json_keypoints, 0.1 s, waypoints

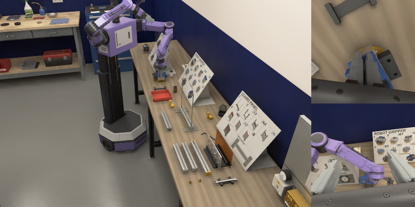R 389 48 560, 47 67 -57, 82 -57 0, 94. L 456 83 82, 0 0 -100, -98 -18 0, 8. Base. Camera 1741 -1558 1138, -53 65 -54, 78 63 -2
{"right": {"points": [332.3, -32.7, 628.6, 341.9, 80.7, 560.0, 435.3, 15.3, 559.7]}, "left": {"points": [455.7, 82.7, 201.8, 441.6, 80.5, 81.8, 469.6, 85.6, 81.8]}, "base": [0.0, 0.0, 0.000]}

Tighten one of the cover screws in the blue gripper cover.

{"right": {"points": [332.1, -31.5, 628.9, 342.5, 81.8, 560.2, 435.4, 15.7, 560.0]}, "left": {"points": [449.2, 84.3, 201.8, 440.8, 89.9, 81.9, 457.8, 79.3, 81.8]}, "base": [-0.2, 0.0, 0.000]}
